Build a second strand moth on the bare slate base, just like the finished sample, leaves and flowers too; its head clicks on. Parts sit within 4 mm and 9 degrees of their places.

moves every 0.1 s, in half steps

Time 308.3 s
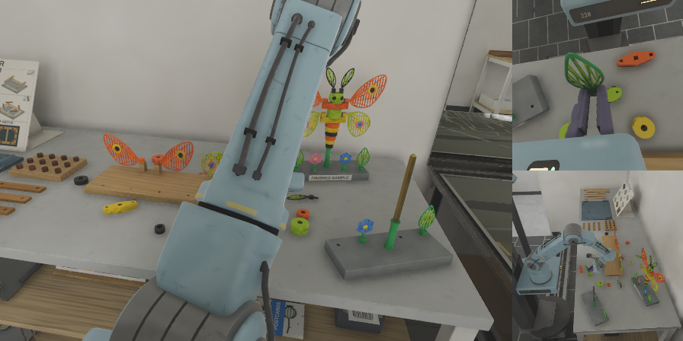C527 R511597389493571429400499509012e523503370

R625506492465466499500e532550534
R627508494467466497500e525550532
R624512495470470494500e517548531
R605522495474474493500e512548530
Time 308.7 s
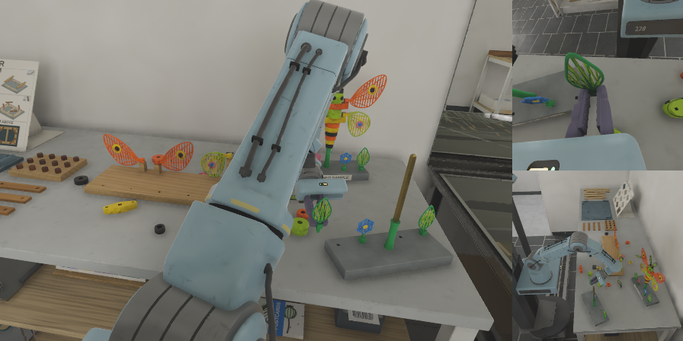C527 R541600388513549414401500485012e529514376

R579532496480480494500
R545526499489486496500
R517510503
hold
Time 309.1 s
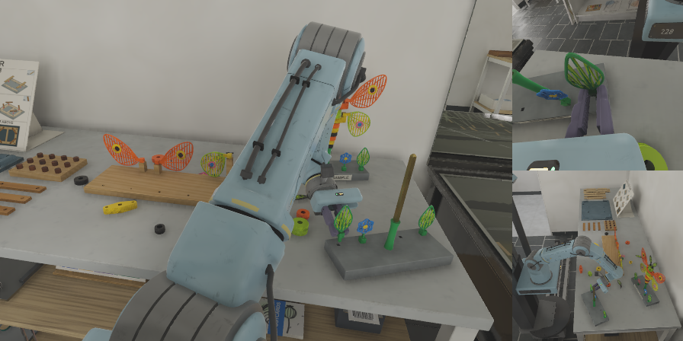C527 R549604387521542412403500477012e531521381

hold
hold
R498504502
R498508502
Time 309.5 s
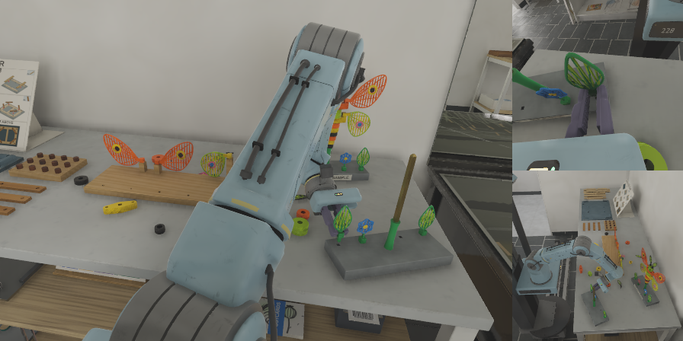C527 R549604388521542412403500477012e531521381

R500510502
R500510500
R500512500
R500514500
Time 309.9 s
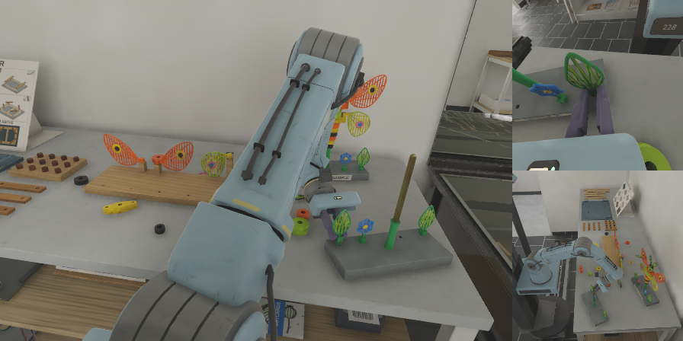C527 R549607388521542412403500477012e531522382

hold
R500502500
hold
hold
R500506500
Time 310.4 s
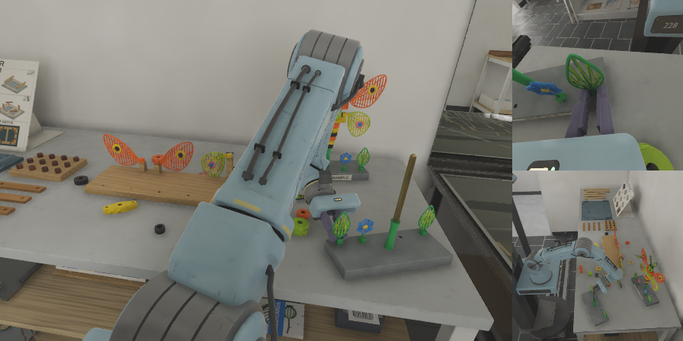C527 R549607388521542412403500477012e532523382

R500512500500500500505
hold
hold
hold
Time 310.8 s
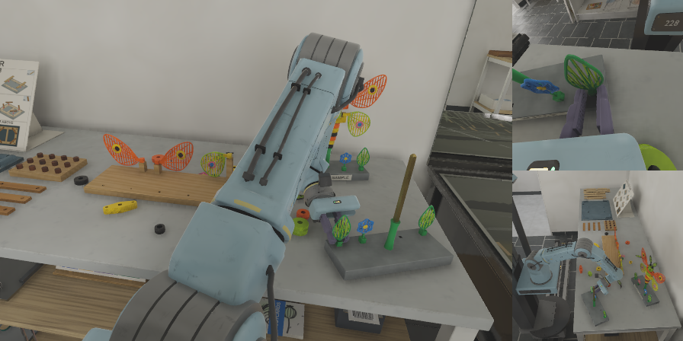C527 R549609388521542412403500477017e532524383

hold
R496500503
R495498505
R493490514
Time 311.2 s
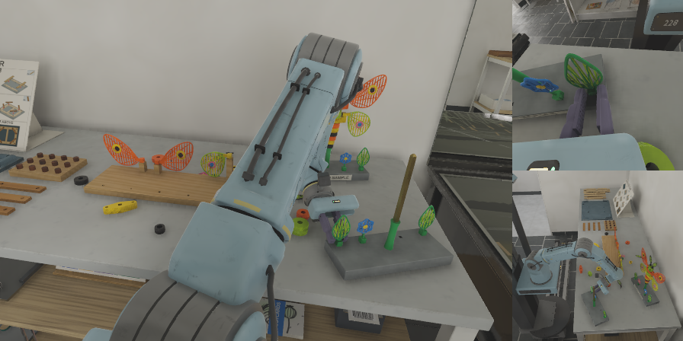C527 R548609388521542412403500477017e531524383

R494482520
R495472517
R497462513
R498456509
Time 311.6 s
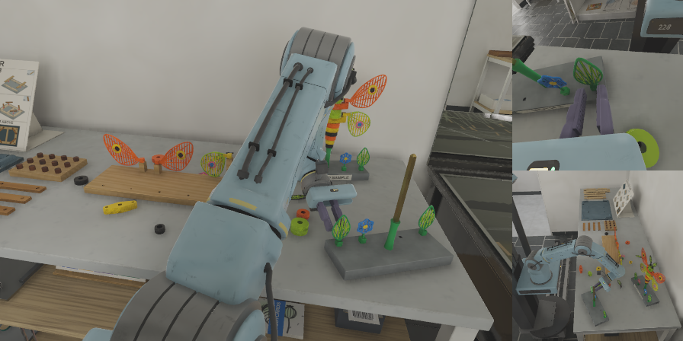C527 R547603392521542412403500477017e528522383

R498452502
R500436500
R500424500e485454475
R500430500
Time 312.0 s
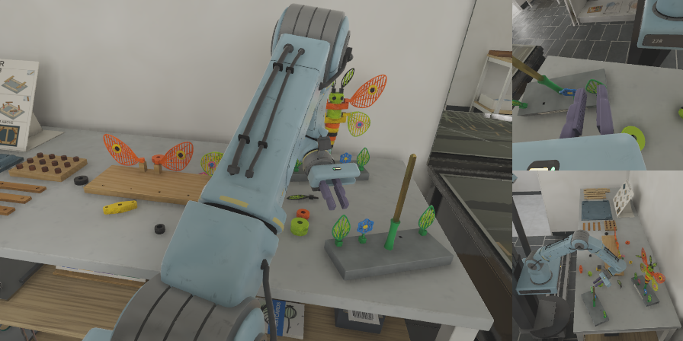C527 R547589393521543412403500477017e524513379

R500448498
R500472500
hold
hold
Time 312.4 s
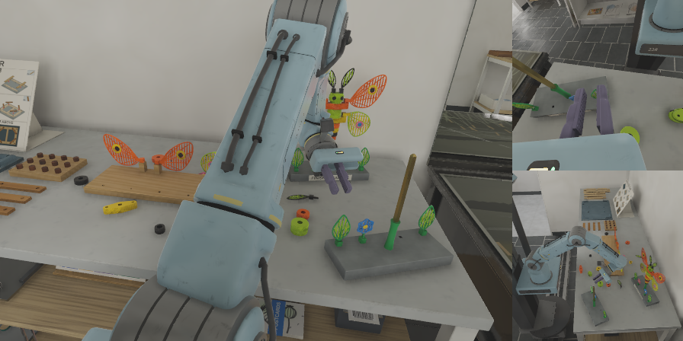C527 R547582392521543412403500477017e522509376

hold
hold
B500507500
B500518500
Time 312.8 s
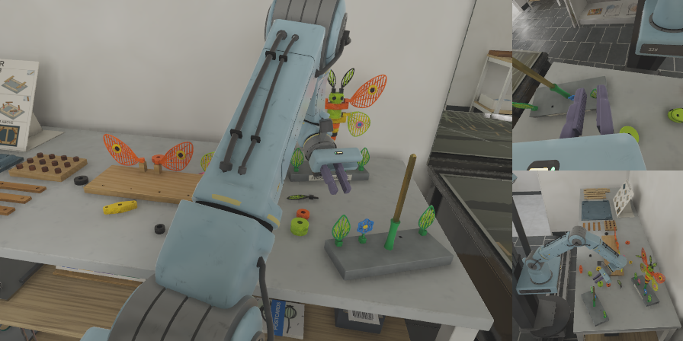C527 R546582393521543412403500477017e521509376

B500531500
B500542500
B499551500
B499557500
